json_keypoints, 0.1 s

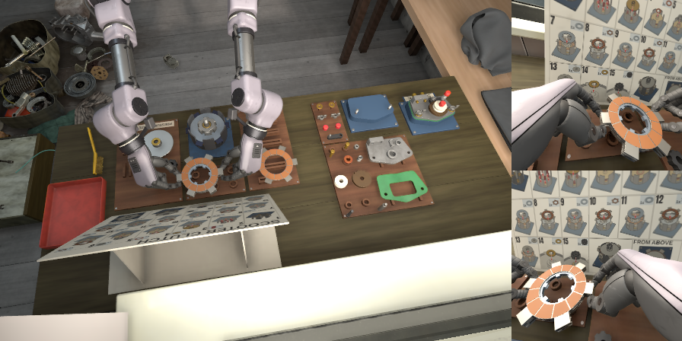R 505 -90 42, 2 58 -81, 98 -17 -10, 6, tips 15 31 124, 22 60 125, 5 45 63, -12 43 55, -28 40 51. L 504 48 41, 2 -70 -71, -98 -16 13, 6, tips 15 -31 124, 22 -60 125, 5 -45 63, -12 -43 55, -28 -40 51. Base. Camera 863 85 814, -41 6 -91, 15 99 0
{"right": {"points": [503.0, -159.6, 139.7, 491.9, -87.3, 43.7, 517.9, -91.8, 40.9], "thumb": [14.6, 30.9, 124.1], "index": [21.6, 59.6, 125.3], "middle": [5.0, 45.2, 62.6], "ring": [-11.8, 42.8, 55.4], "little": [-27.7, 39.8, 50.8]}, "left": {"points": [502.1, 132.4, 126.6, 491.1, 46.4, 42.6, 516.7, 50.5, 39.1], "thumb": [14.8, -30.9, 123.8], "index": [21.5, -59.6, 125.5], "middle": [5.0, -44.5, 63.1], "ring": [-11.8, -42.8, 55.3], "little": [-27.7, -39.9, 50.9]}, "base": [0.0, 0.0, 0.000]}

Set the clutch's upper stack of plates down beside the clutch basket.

{"right": {"points": [503.3, -159.4, 123.8, 495.3, -87.9, 27.3, 514.9, -91.4, 25.1], "thumb": [18.2, 47.2, 118.9], "index": [20.6, 43.2, 118.7], "middle": [5.0, 44.9, 63.2], "ring": [-11.6, 42.6, 55.6], "little": [-27.5, 39.9, 50.8]}, "left": {"points": [501.9, 130.1, 113.4, 494.0, 47.2, 26.4, 513.5, 50.4, 23.8], "thumb": [18.5, -48.0, 118.1], "index": [20.6, -42.2, 118.6], "middle": [5.0, -44.1, 63.1], "ring": [-11.6, -42.4, 55.6], "little": [-27.4, -39.6, 51.2]}, "base": [-0.1, 0.2, 0.000]}
